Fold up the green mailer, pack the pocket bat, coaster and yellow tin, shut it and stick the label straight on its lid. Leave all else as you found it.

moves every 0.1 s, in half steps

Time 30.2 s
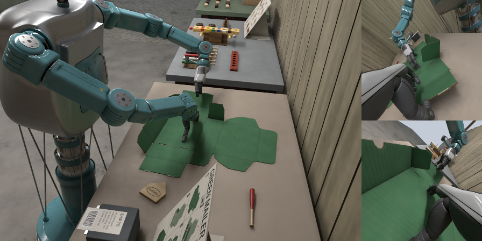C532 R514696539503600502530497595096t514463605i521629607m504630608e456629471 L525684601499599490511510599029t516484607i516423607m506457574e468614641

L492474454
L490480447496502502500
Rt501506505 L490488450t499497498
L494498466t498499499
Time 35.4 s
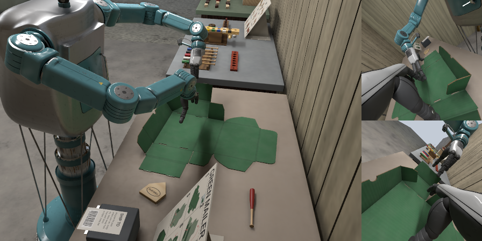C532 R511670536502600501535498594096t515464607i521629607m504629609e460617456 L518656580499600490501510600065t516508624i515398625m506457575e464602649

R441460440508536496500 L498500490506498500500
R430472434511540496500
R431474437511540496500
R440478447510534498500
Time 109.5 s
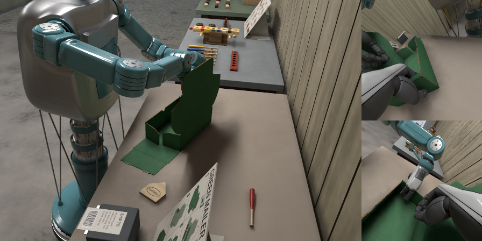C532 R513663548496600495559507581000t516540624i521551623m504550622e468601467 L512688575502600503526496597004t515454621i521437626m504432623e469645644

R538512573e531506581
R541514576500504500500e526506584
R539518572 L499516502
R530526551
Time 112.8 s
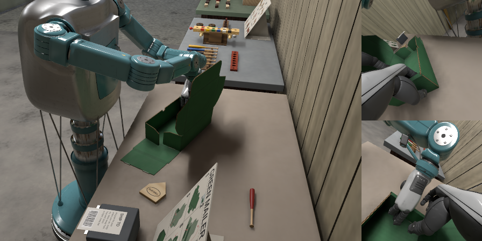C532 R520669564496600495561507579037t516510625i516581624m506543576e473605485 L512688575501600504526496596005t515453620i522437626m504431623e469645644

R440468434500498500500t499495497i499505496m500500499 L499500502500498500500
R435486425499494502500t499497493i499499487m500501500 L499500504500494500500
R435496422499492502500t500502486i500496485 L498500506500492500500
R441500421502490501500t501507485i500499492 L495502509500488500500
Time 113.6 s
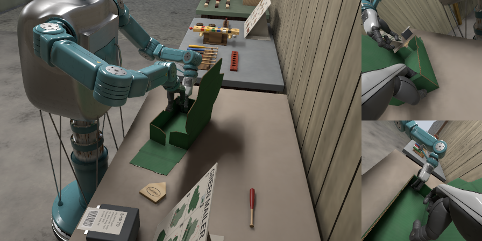C532 R499665531499600498551502586028t516517608i516576609m506544574e455600448 L509688578501600504512496599005t515453620i522437626m504431623e465646648

R490506400508488496500t500504499i500496498m500500499 L492502509500484500500
R494506398508490496500t500496499i499505500m500500501 L491502508500486500500
R495506397508492496500 L492500506500488500500
R497506407508494496500 L495502506502490501500
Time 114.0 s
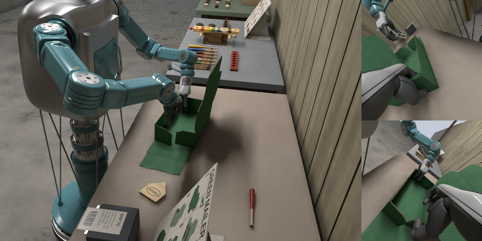C532 R497665510502600504545495589026t516518607i516576608m506544574e440599435 L508688580501600504502496600005t515453620i522437626m504430623e461646651

R495504422507496498500i500501500 L497502503502494501500
R497502445504498498500 L499502502500496500500
R497502466
R499502483
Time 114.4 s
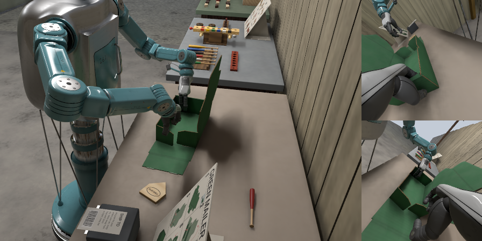C532 R496666498504600508543491590028t516517607i516577608m506544574e431600431 L507688580500600504498496600005t515453620i522437626m504430623e460646652

hold
R500502500
hold
hold
R500504494 L500500500t504479489i498523491m500507498
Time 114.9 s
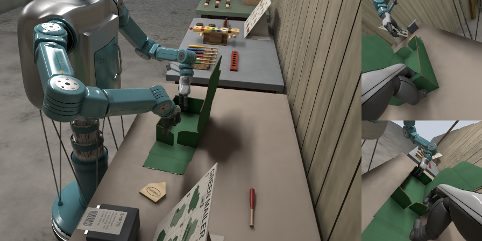C532 R496666497504600508543492590028t516517607i516577608m506544574e430600431 L507688580500600504498496600005t515453620i522437626m504430623e460646652

R499508486501500498500 L500498500t501492497i499508498m500502500
R497510479 Lt500501500i501500500m500499500
R495512475503500500500e487498494 L500498500t500501500i501499500m500499500
R493514471 L500498500t500502500i501499500m500498500
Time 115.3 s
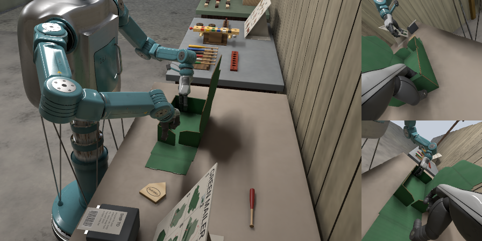C532 R495668493504600509543490590028t516517607i516577608m506544574e428601430 L507688580500600504498496600009t515455621i522434627m504429624e460646652

R496516468 L500492500t500502500i500499499m500498500
R494516469501502498500 L500466500t500509501i500494499m500494500
R493518468 L500434500t500523502i500490498m500489500
R493522468501500498500 L501410498t500522503i500492499m500491501
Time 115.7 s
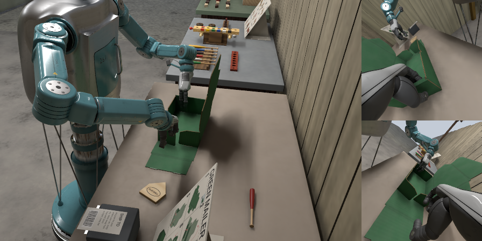C532 R494671486505599510544489589028t516517607i516577608m506544574e424602429 L507681580501600504498496600023t515464622i522429626m504423624e462645653

R495524472503500500500 L501404490500496500500i500496500m500495501
R496528476 L499430460502480501500m500501501
R497530479 L496462426502462501500i499501500m500503500
R497534485 L497488407502450501500t501502500m500504500
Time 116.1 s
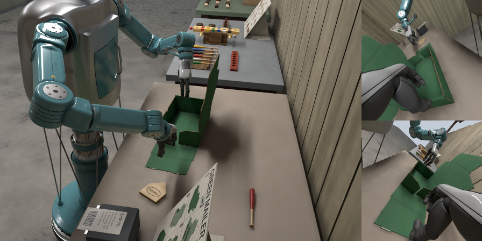C532 R493677481505599511544488589028t516517607i516577608m506544574e422604429 L507666572500600505484495599042t514479624i521425626m504419625e468643648

R498536490 L497506404500450500500m500504500e503536416
R498536493 L498536418500456500500m500504500
R498536493 L497564438500466500500m500504500
R500532494 L498588465500482500500
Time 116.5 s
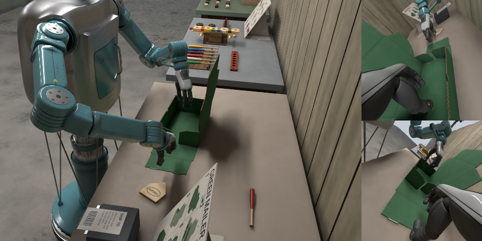C532 R493684479505599511544488589028t516517607i516577608m506544574e423608430 L507672555498600505455494589041t515481624i521426625m504424625e467650633

R498528496 L499600489
R498524496 L499588502498500499500
R500520497 L499566504
L499544504
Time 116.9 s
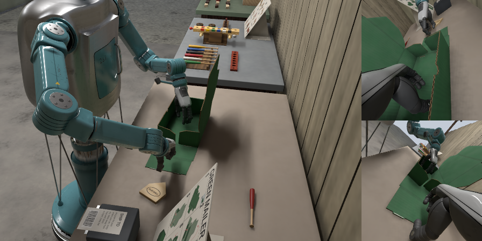C532 R492690478505599511544488589028t516517607i516577608m506544574e423611431 L506689554498600505452495588040t515481624i521426625m504426625e460654633

R500504500 L496530505
L495532506
L492536506i501498501
L492536506i501497502m500498502
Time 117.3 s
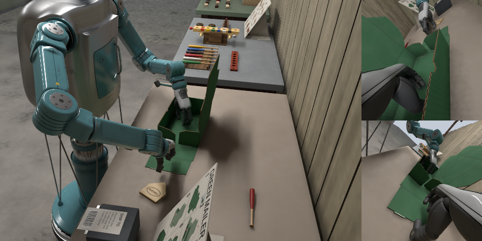C532 R492690478505599511544488589028t516517607i516577608m506544574e423611431 L507691553500600501452499588038t515481624i521428624m504428624e459654634

L491536508
Lt500495500i500500501m500499501
Lt501490499i500503500m500501500
Lt501491499i500502500m500501500
Lt500493499i500501500m500499500
Lt500496500i501500501
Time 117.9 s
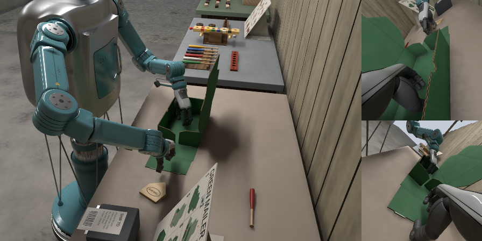C532 R492690478505599511544488589028t516517607i516577608m506544574e423611431 L507691553500600501452499588035t515478624i521429624m504428624e459655634

R503500500 Lt500498500i501499501m500498501
Lt500499500
Lt500500501i501498501
R503500500
Lt500501500m500498501
hold
R505506497 Lt500502500
R512518492500496500500
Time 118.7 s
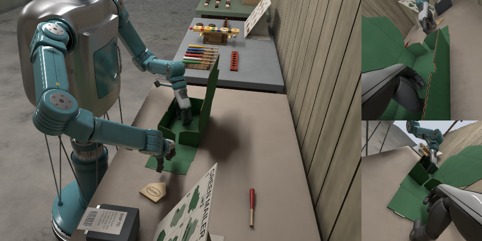C532 R493690478505599511544488589028t516517607i516577608m506544574e424611431 L507691553500600501452499588035t515478624i521429624m504428624e459655634

R515526492
R513528497500496500500e517512511
R509520505 L491536508
R509510511 L491536505
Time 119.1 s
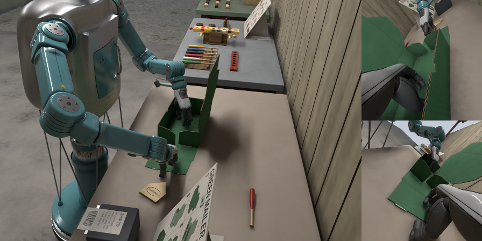C532 R495695478505599511541488590028t516517607i516577608m506544574e427614433 L507691553500600501452499588035t515478624i521429624m504428624e459655634

R507504514 L489536504
R506504515 L489536501
R504500514
R502494510
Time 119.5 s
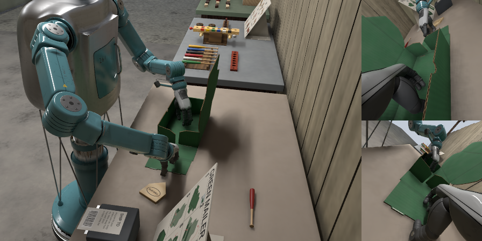C532 R496695480505599510541489590029t515516607i516577608m506544574e428614434 L507691553500600502452498587035t515480624i520431623m504430624e459655633

R504484508t501501499 Li501496502
R504476508t501502499
R504472511
R504468517t501503498
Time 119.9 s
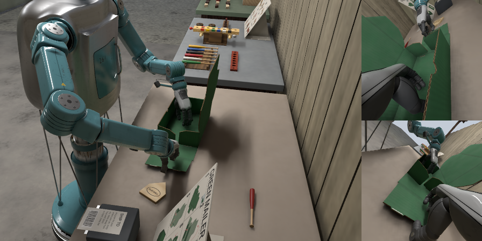C532 R496691480505599510541488590030t515515608i516577608m506544574e427612433 L507691552500600502452498587035t515480624i520431624m504430624e459655633

R506466521
R508464528t502504498
R509466533t501504498 L488536508
R511468540t501504498e516482500
